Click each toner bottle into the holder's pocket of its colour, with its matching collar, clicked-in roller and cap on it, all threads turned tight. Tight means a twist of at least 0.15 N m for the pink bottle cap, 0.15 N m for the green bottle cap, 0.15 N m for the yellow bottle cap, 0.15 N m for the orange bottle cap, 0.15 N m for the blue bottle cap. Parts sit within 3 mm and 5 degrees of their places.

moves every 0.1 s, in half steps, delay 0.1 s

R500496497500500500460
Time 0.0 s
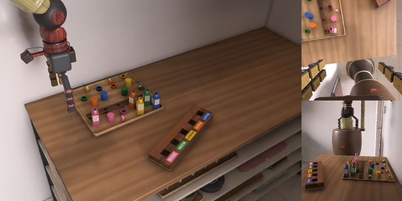C540 R440655432500600499546499411132e386513379

R500492494506500502460
R499486489510500506460
R498478480518500513500
R499472476527500518500
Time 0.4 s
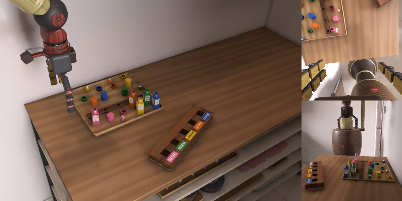C540 R440652430495600507546508412131e386512375

R499468473531502519460
R499466473532502521460
R498466475532500521460
R499468476532500521460
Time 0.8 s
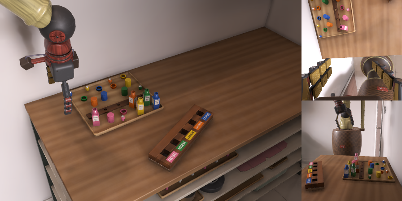C540 R440647426482594528543533416104e386510368

R499468476532500521460
R498468475533500520460
R498466475533500520461
R498464475530500520500
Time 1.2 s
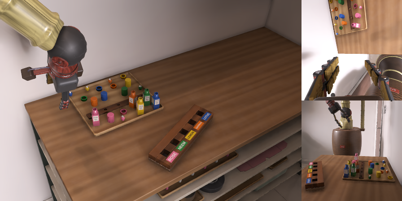C540 R440640421469581550536559427067e390511362

R498466475530498520500
R498468475532498521500
R498468475533500523500
R496466473532500521500
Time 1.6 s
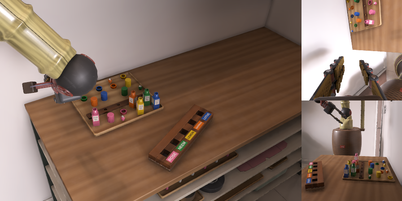C540 R440632415456558569524581447042e400515356

R496466473532500521500
R495466475532498521500
R495470478529498519500
R496476483524500515500
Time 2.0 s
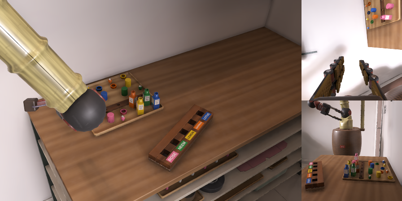C540 R440625410450537579513593465042e407518352

R495484488517500511500
hold
hold
hold
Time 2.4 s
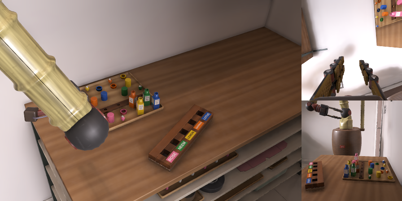C540 R440623408449526582507596474042e413521350

hold
hold
R494496500
hold
hold
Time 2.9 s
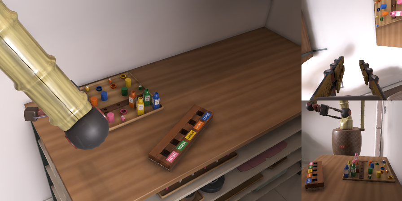C540 R440623408448526582507596474042e412521350

hold
R502510494493498496500
R508522488485498490500
R514536478476500485500
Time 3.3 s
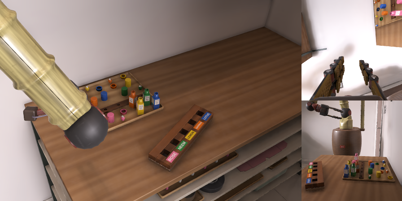C540 R440624408448528581508596472042e412521350

R520546467471500481500
R525548461468500479500
R529546456467500477500
R533542452466500479500
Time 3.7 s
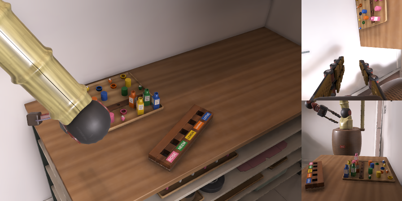C540 R445634402453549573519587454042e409519350

R535538449466500479500
R539532444467500477500
R540528440467500477500
R541524436466500479500
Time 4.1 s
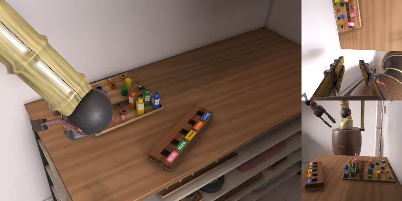C540 R454643389464574557533567433042e405517349

R544520432466500479500
R547514429466500479500
R548508428467500477500
R550500425467500477500
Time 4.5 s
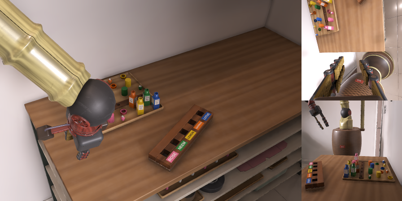C540 R463648376475589539540546421042e402515349

R550494422466500479500
R552488420466500479500
R552484423467500480500
R544480435471500481500
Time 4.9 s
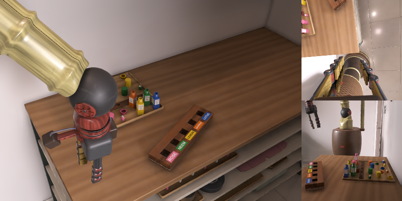C540 R474648360490598517545520413042e399514349

R533482449478500486500
R516488472486500491500
R502494491
hold
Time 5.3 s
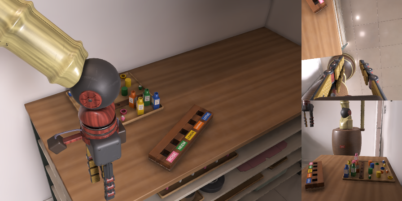C540 R482645349500600501546501411042e398513349

hold
hold
R497506500e510508501
R497520500e510520501
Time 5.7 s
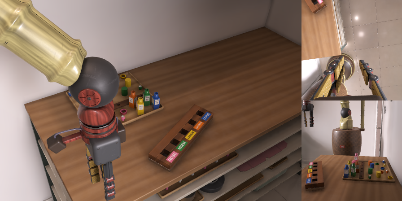C540 R482645349500600500546500411042e397513349

R496536499e513532500
R496538499e513536500
R497530500e509534502
R497526500e506532502
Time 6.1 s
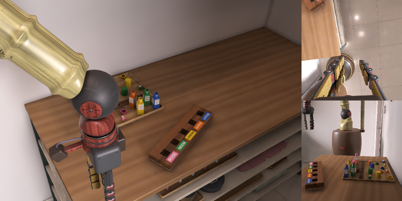C540 R482652349500600500546500411042e399518349

R497524500e506532502
R497526500e507532501
R499524502e506532502
R497526500e506532502
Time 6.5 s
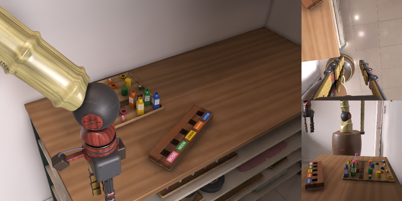C540 R482659349500600500546500411042e399526349

R497524500e504532501
R497526500e504534501
R497528500e504536501
R497530500e507536501
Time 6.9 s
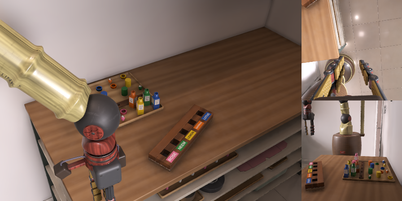C540 R482664349500600500546500411042e398531349

R497528500e507534501
R498522499e503532503
R497510500e499526502
hold
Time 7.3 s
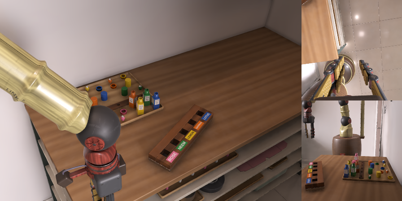C540 R482671349500600500546500411042e398538349

hold
hold
hold
hold
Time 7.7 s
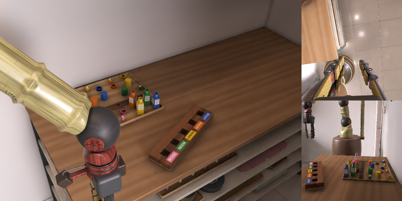C540 R482671349500600500546500411042e397539349

B500498502
B501495506
R498498499 B501490511
B502485516
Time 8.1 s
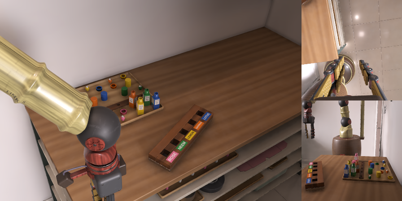C540 R482671349500600500547500412042e398539348

B503480521
B504476525
B504472530
B505468535
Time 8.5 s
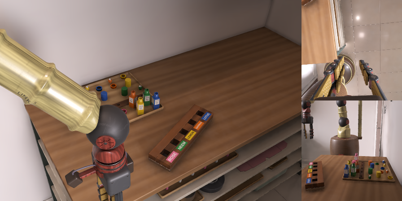C540 R487671350500600500552500415042e403539345

B506464540
B506459544
B507455548
B508452552
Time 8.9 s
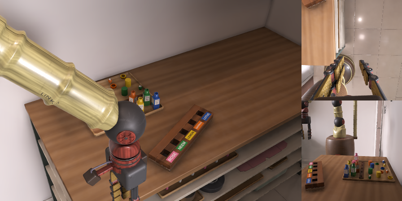C540 R495671354500600500562500421042e412539339

B509449555
B510445559
B511442563
B511440566
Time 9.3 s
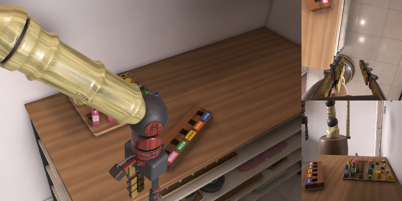C540 R506671360500600500574500433042e427539332

B511437568
B512434571
B513432574
B513431576
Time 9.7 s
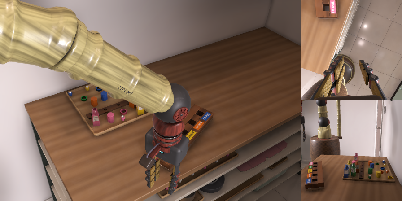C540 R517671371500600500586500449042e446539327

B514429577
B514428578
B514427579
B515426581
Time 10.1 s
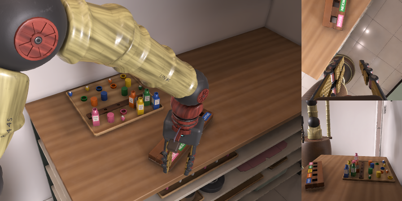C540 R529671387500600500596500473042e474539327

B515425581
B515425581
B515426581
B515426581
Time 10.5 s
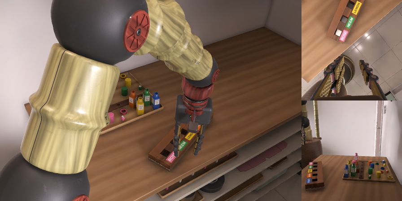C540 R535671403500600500600500494042e491539331

B514426580
B514427579
B514429578
B513430576
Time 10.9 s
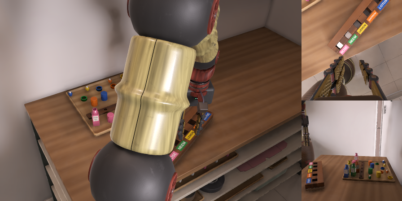C540 R537671421500600500598500518042e512539341

B513432574
B513434572
B512436570
B511438567
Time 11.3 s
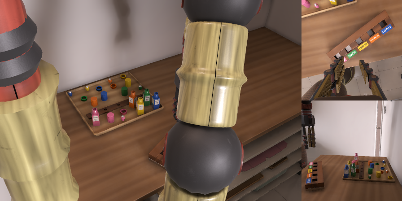C540 R535671438500600500592500540042e529539354

B511441563
B510445560
B509448557
B508451553
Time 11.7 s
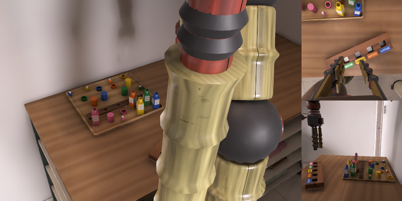C540 R531671452500600500582500557042e540539369

B508454549
B507458545
B506462541
B505466537
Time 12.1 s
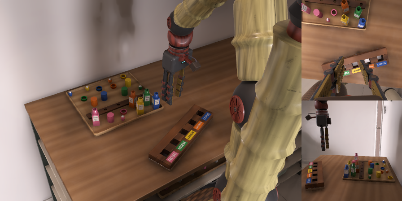C540 R525671464500600500572500569042e549539384

B505471532
B504475527
B503479522
B502484518
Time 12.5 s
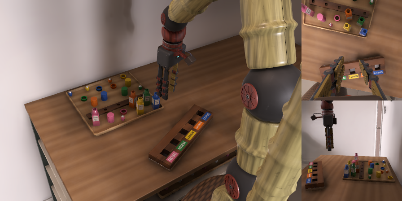C540 R521671469500600500565500576042e552539391

B502488513
B501493508
hold
hold
